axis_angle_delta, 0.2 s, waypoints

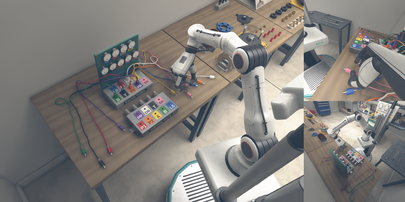R 520 103 48, -38 -14 -92, -37 93 1, 19, tips 24 38 154, 24 96 156, 9 61 105, -14 57 94, -30 55 84. Base. Camera -175 574 1059, 54 -21 -82, -30 -95 5

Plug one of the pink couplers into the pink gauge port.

position: 0.0 -0.2 -0.6; rotation: -0.85 0.36 0.38 0.8; gripper: 1.9; thumb: 0.0 -0.1 0.1; index: 0.0 -0.1 0.0; middle: 0.0 0.0 0.0; ring: 0.0 0.1 -0.1; little: 0.0 0.0 0.0
base: 0.0 0.0 0.0
